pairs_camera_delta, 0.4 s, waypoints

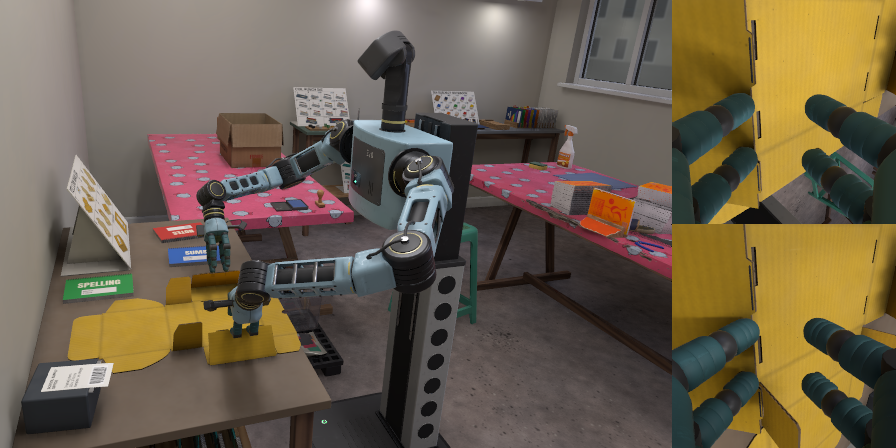R -325 115 1514, 19 92 -34, 30 -38 -87, 24, tips 18 -21 131, 19 19 131, -19 19 131, -19 -24 132. L -221 219 1249, -28 47 84, -21 -88 43, 27, tips 19 19 131, 19 -24 132, -19 -25 132, -19 19 131. Base. Camera 729, 6 -94 -34

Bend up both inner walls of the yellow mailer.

R: position x=+1 y=-23 z=-6 rotation rx=+5.7 ry=-0.4 rz=+2.0 grip=-2 thumb thumb_x=+0 thumb_y=+2 thumb_z=+0 index index_x=+0 index_y=+0 index_z=+0 middle middle_x=+0 middle_y=+0 middle_z=+0 ring ring_x=+0 ring_y=+4 ring_z=-1 | L: position x=+2 y=-21 z=-10 rotation rx=-5.6 ry=+0.4 rz=-2.1 grip=-5 thumb thumb_x=+0 thumb_y=+0 thumb_z=-1 index index_x=+0 index_y=+4 index_z=-1 middle middle_x=+0 middle_y=+5 middle_z=-1 ring ring_x=+0 ring_y=+0 ring_z=+0 | base forward=+0 left=+0 turn_left=+0.0
